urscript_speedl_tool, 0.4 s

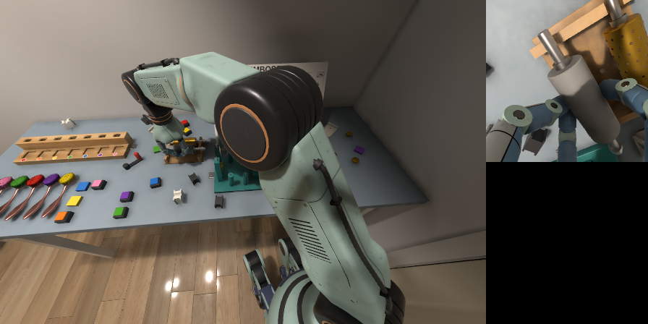R -231 449 381, 0 100 0, 83 0 56, 21, tips 0 -5 147, 37 22 146, -6 4 146. Base. Camera 507, 0 80 60, 100 0 0

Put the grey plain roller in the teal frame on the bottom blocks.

speedl(in_tool([0.000, 0.000, -0.025, 0.00, 0.00, 0.00]), a=5)
rq_move(244)
set_thumb([0.000, 0.000, -0.003])
set_index([0.000, 0.000, 0.000])
set_middle([0.002, 0.000, -0.002])
set_base([0.000, 0.000, 0.000])
